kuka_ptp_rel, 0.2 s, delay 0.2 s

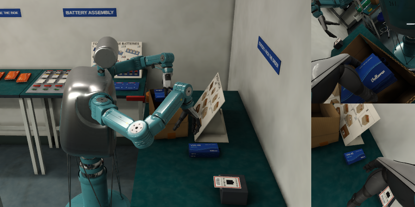R joints 96 64 -58 104 88 -102 23, 477 -343 223, -36 -9 -93, 90 24 -37, 96, tips 15 -11 123, 21 104 125, 4 104 126. L joints 96 38 -67 101 102 -88 -29, 478 130 189, 1 21 -98, 4 98 21, 87, tips 15 3 125, 21 -101 126, 4 -95 126. Torso joints 222. Base. Camera 117 -1711 1066, 14 88 -45, 99 -17 -1

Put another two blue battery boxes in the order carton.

L: PTP_REL {A1 -4.29, A2 0.47, A3 -1.54, A4 0.44, A5 -3.63, A6 3.39, A7 -1.49}
L: GRIP(71.2)
